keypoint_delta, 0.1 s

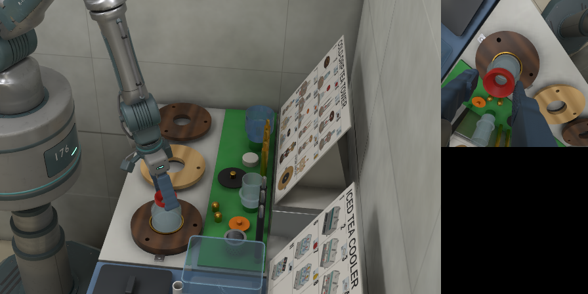R -126 1097 1195, 16 99 6, -40 1 92, 65. Base. Camera 1213, 1 63 78, 100 -2 0

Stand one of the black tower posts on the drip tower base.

R506467500499500505500500496 B500500500
